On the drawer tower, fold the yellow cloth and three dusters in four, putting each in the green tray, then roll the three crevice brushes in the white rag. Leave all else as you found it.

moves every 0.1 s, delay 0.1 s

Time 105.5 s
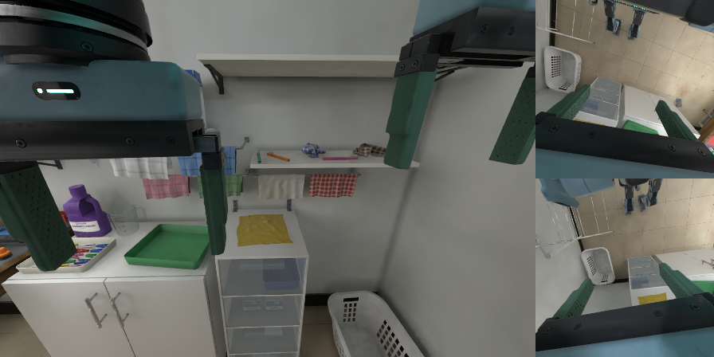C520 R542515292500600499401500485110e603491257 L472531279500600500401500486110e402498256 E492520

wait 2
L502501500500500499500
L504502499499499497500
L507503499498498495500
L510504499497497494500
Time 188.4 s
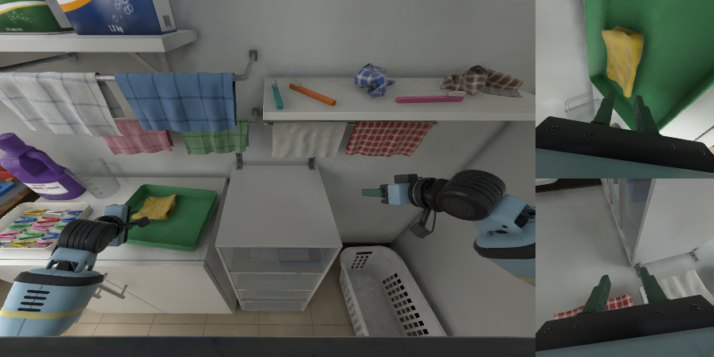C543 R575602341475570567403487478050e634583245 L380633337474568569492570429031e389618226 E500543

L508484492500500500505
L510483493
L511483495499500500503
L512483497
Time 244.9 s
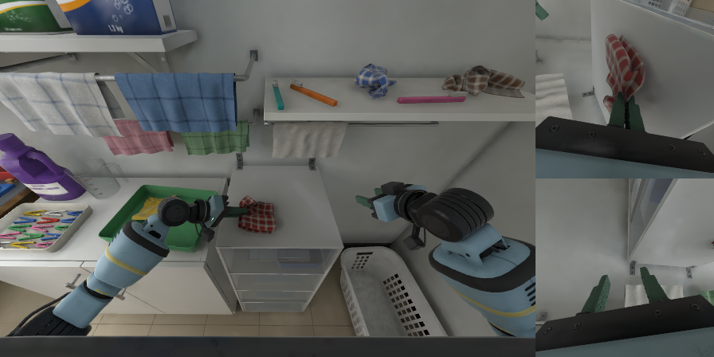C543 R569601336488564576407520469051e613610244 L479626338578551535446584499004e396614255 E500543

L505484500500498507500
L505480500499497509500
L505477500499497511500
L503477499500497512500
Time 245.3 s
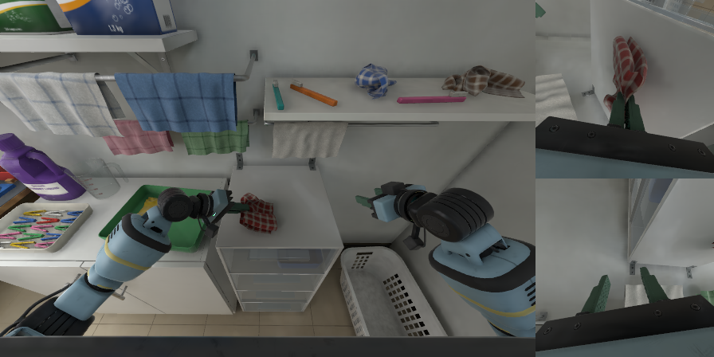C543 R569601336488564576407520469051e613610244 L480620338572559537438578496004e396611259 E500543

L501478499500495511500
L499479500499493509500
L498479499498491507500
L496478498498489506500
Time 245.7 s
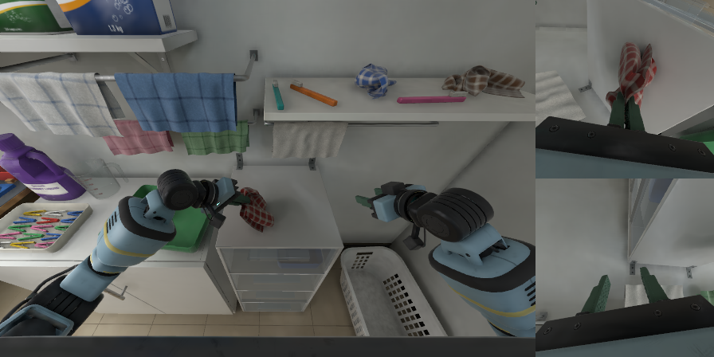C543 R569601336488564576407520469051e613610244 L481610338558569542427567491004e398606268 E500543

L493478498499488505500
L490479498499489505500
L489481497498489505500
L488483497498488505500
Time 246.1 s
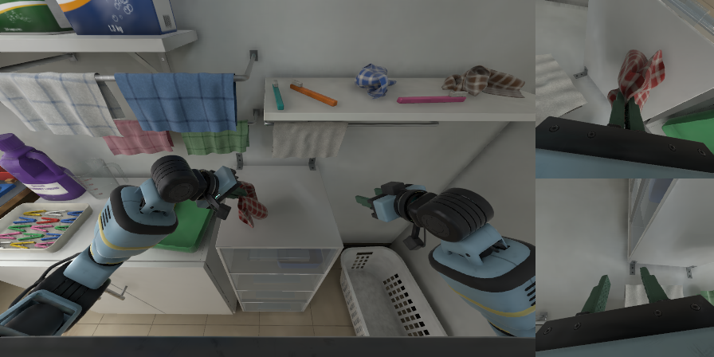C543 R569601336488564576407520469051e613610244 L478601337545574549424561477004e401603273 E500543

L487487498499488504500
L486491499499488504500
L485496499499488503500
L484499500499488501500
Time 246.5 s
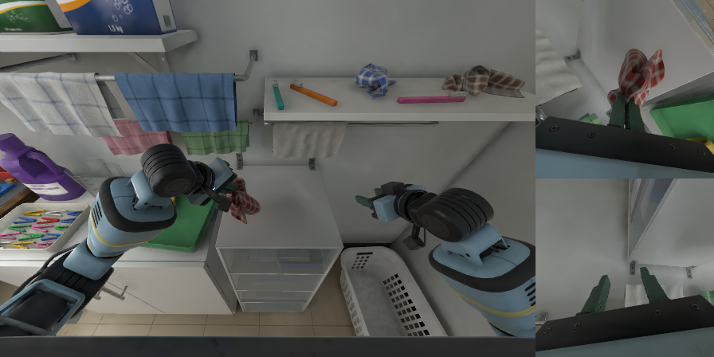C543 R569601336488564576407520469051e613610244 L472595336531578555426556462004e402600277 E500543

L482501501500488500500
L480500501501487500500
L478500501501487499500
L476500502501487499500e489499494
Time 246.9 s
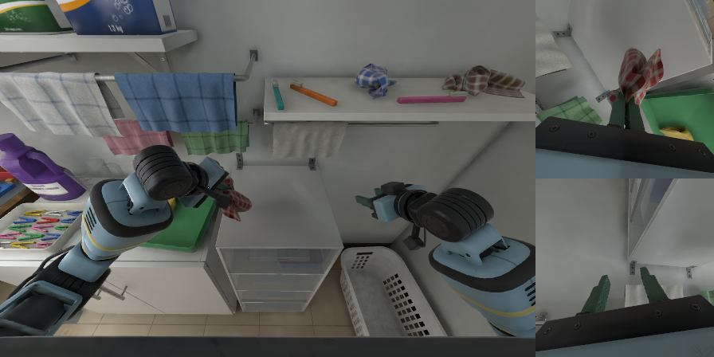C543 R569601336488564576407520469051e613610244 L465595336520578559434556449004e400600276 E500543

L475500503501487500500
L475500503501487500500
L475500503500487499500
L475500503501488499500
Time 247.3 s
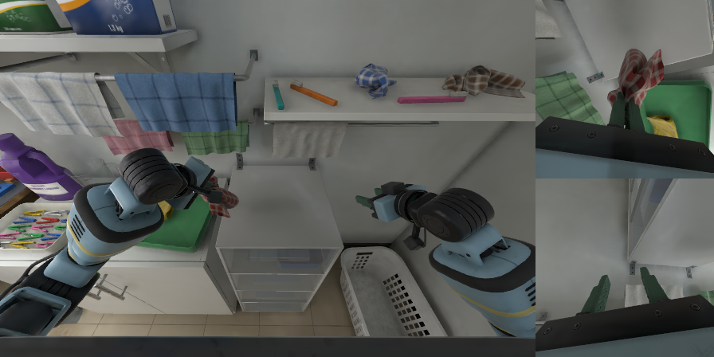C543 R569601336488564576407520469051e613610244 L454595337509577563446557439004e396600273 E500543

L476500504501488499500
L476501504501487499500
L476502506501488499500
L475502509502489500500
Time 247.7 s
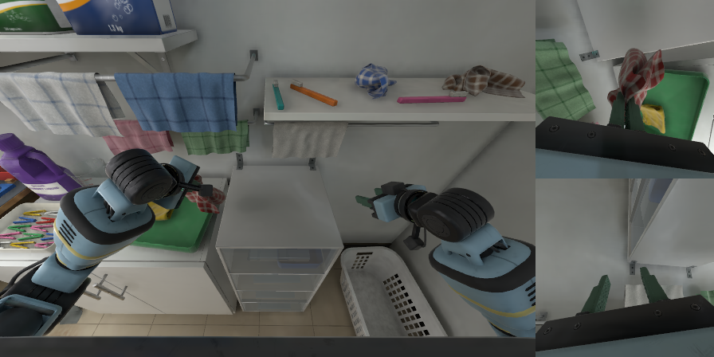C543 R569601336488564576407520469051e613610244 L444595338499576565459559430004e393600270 E500543

L473504513503489500500e490498492
L472508516503489499500e490499491
L472510519503489499500e492500492
L473512520503489499500
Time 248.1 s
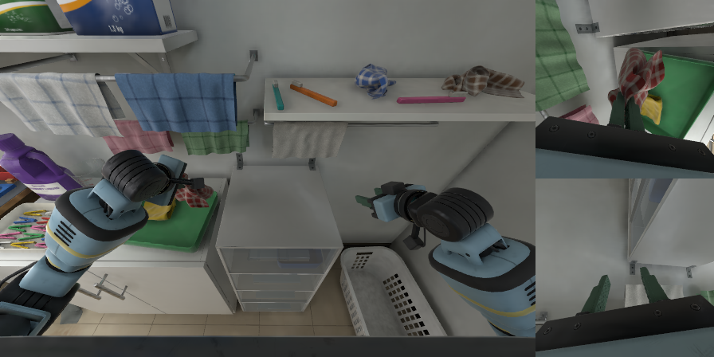C543 R569601336488564576407520469051e613610244 L432597343489574567471562427004e389600267 E500543

L476512521503489499500
L480514522503489499500
L485514521503490499500
L491516519503491499500
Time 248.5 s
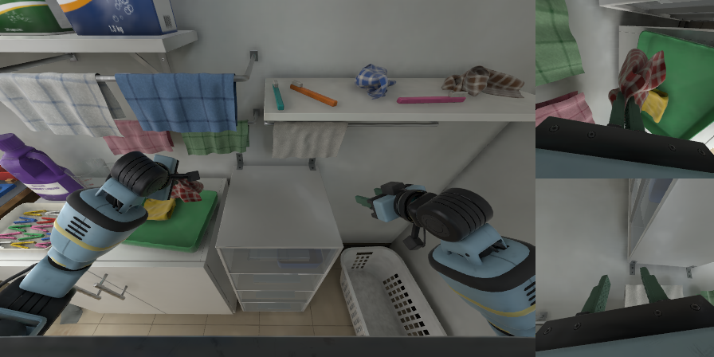C543 R569601336488564576407520469051e613610244 L422603352479571567484565426004e389601266 E500543

L496518518502494500500
L499520517
L501521515500499500500e505503502
L502523513
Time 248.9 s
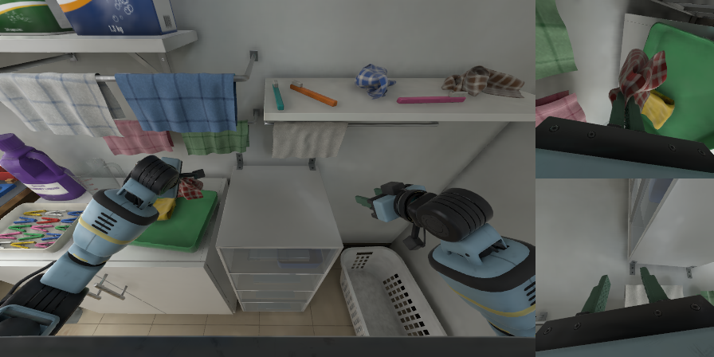C543 R569601336488564576407520469051e613610244 L419610360473570566491567426004e393603267 E500543

L502518511
L502514508
L502508503
hold
